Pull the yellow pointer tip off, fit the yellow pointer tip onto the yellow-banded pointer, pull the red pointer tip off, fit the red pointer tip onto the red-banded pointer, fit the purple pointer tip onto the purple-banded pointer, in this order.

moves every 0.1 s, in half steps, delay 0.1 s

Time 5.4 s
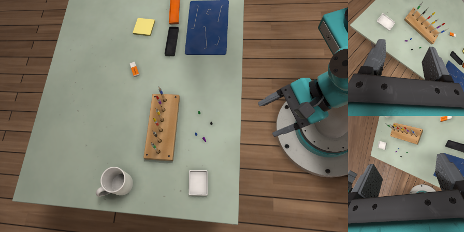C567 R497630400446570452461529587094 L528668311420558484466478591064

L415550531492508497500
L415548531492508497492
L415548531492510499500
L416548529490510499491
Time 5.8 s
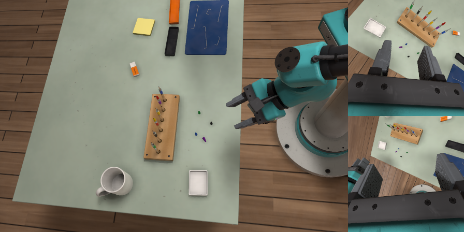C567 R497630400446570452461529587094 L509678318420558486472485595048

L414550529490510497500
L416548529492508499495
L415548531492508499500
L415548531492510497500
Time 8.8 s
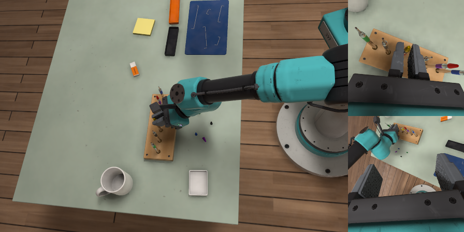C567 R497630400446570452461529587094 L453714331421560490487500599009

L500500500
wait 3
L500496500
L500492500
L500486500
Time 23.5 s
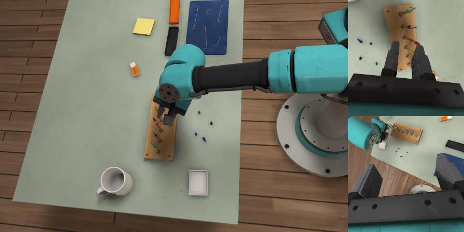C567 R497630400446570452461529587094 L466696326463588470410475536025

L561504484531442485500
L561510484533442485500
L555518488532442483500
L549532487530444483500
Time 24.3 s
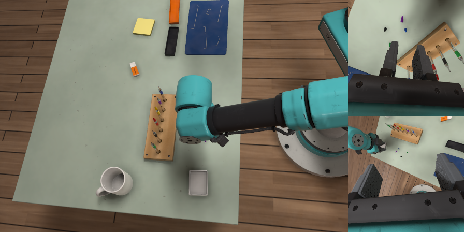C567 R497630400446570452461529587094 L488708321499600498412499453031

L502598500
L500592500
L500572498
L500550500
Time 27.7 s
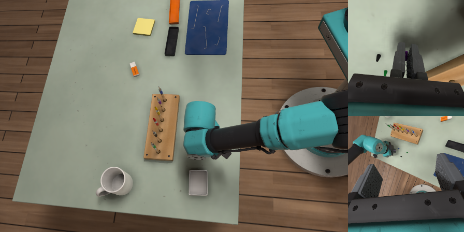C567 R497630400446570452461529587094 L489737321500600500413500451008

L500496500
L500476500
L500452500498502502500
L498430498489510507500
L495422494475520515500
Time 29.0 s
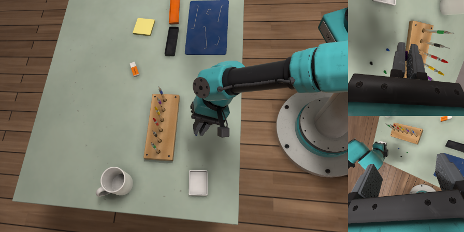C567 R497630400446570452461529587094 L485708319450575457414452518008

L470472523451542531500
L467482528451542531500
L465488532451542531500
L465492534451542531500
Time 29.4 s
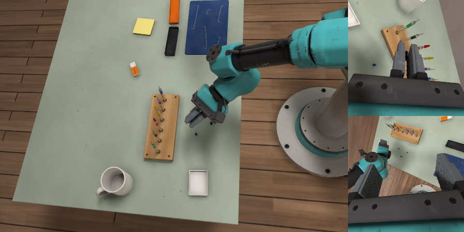C567 R497630400446570452461529587094 L479701324422543456438450561008

L468494537451544533500
L468496539453544533500
L468500539453544531500
L466502542453542531500
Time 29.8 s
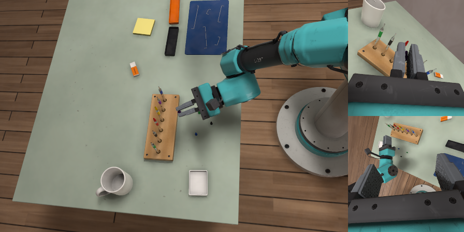C567 R497630400446570452461529587094 L472699332404509475473467591008

L457504553459538528500
L448510564468530521500
L446514558483516512500
L448520544494506505500
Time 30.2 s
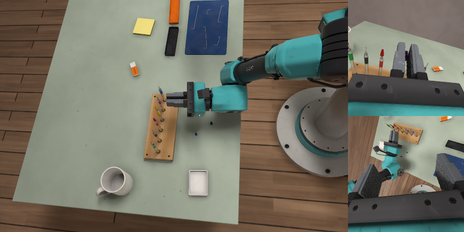C567 R497630400446570452461529587094 L462699343401486503503494600008

L460522526
L475522509
L486514501
hold
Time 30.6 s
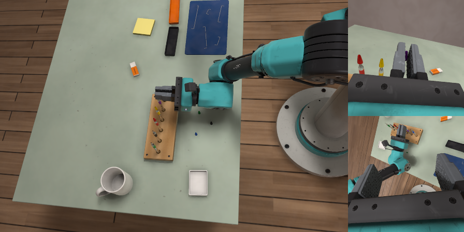C567 R497630400446570452461529587094 L454703350401484506506497600008

hold
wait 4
L504506498502500500500
L506512497
L504510498502500502500
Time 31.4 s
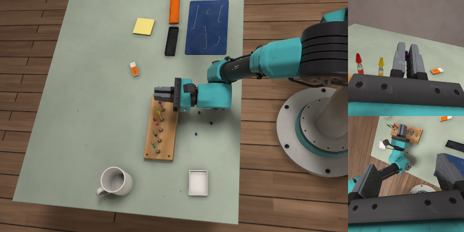C567 R497630400446570452461529587094 L453704349401485505506496600008

hold
hold
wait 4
L500502502
L500504502
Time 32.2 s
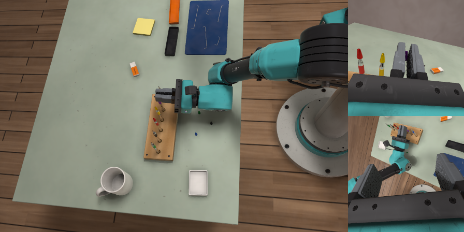C567 R497630400446570452461529587094 L454706349401484505506495600008

L500504502
L500506500
L500508500
L500508500
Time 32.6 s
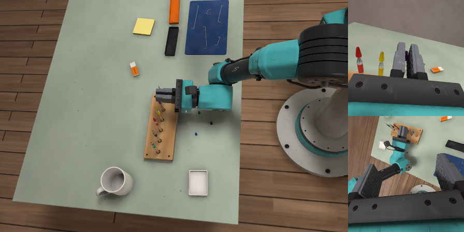C567 R497630400446570452461529587094 L454707349401484505506495600008

hold
hold
hold
L500510500
L500518500
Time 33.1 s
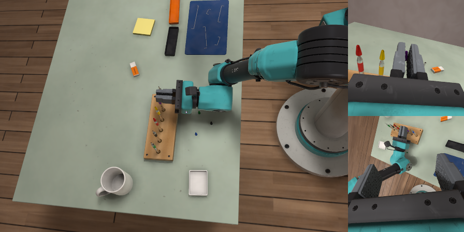C567 R497630400446570452461529587094 L454707349402483505506495600008

L500520500
L500522500
hold
hold
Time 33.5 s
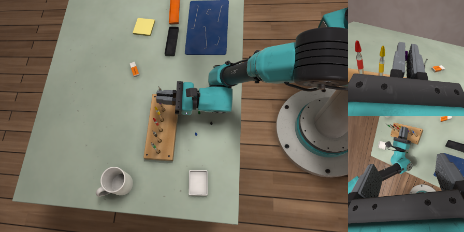C567 R497630400446570452461529587094 L454709349402482505506495600008

hold
L500506500
L500500500
hold
hold
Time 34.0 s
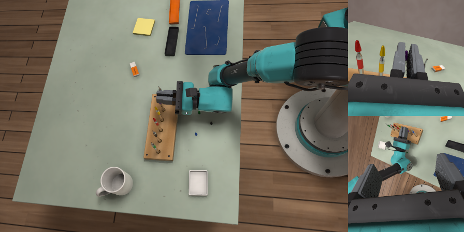C567 R497630400446570452461529587094 L454709349402483505506495600008

L500498500500500498514
hold
hold
hold
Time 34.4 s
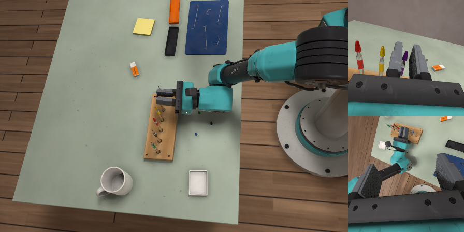C567 R497630400446570452461529587094 L454709349401484505506495600020

L500500500
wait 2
L516492500
L536482498500500500510
L550470497
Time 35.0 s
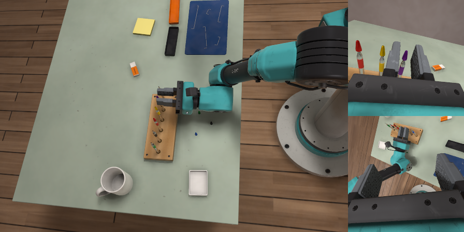C567 R497630400446570452461529587094 L455709349401484505506495600022

L558458496500500500524
L562446498
L562442498500500502523
L560442498
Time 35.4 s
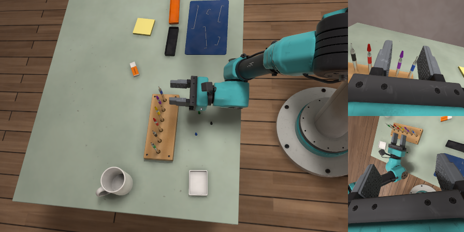C567 R497630400446570452461529587094 L468700349401485505506495600049

L554446496500500500513
L542458498
L528470499
L514484499
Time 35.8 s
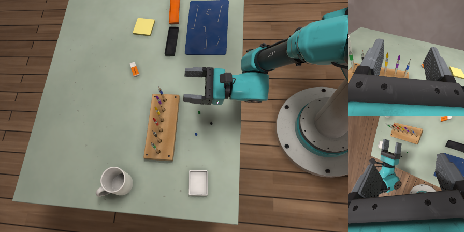C567 R497630400446570452461529587094 L479689348401484505506495600070

L504496500
hold
hold
hold
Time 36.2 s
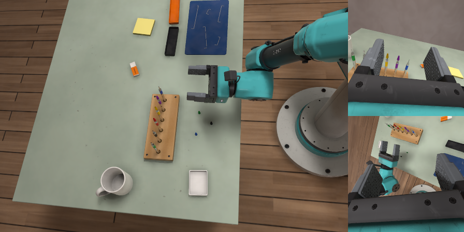C567 R497630400446570452461529587094 L481687348401484505506495600070

hold
hold
hold
hold
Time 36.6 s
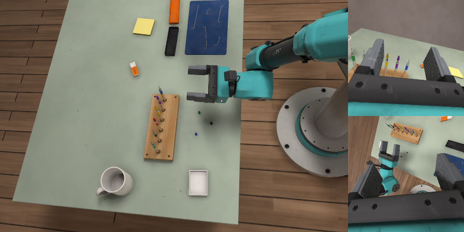C567 R497630400446570452461529587094 L481687348401484505506495600070

hold
hold
hold
hold
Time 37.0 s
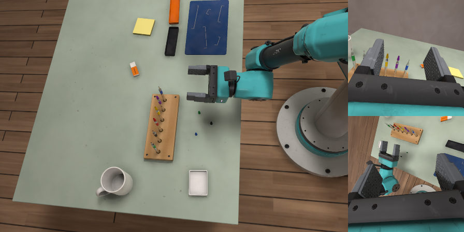C567 R497630400446570452461529587094 L481687348401484505506495600070

done
